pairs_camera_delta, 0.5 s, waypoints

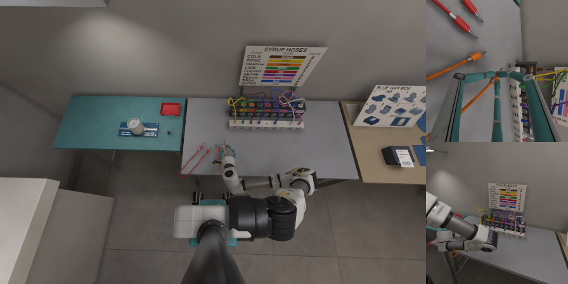R 81 28 1187, -4 -56 83, 63 -66 -42, 8, tips 0 -11 198, 5 2 199, -12 8 200. Base. Head 0 68. Camera 1169, 0 -37 -93

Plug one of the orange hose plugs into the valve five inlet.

position x=+48 y=-64 z=-21 rotation rx=-11.7 ry=+24.5 rz=-25.4 grip=-8 thumb thumb_x=+0 thumb_y=+10 thumb_z=-4 index index_x=-12 index_y=-5 index_z=-5 middle middle_x=+14 middle_y=-11 middle_z=-6
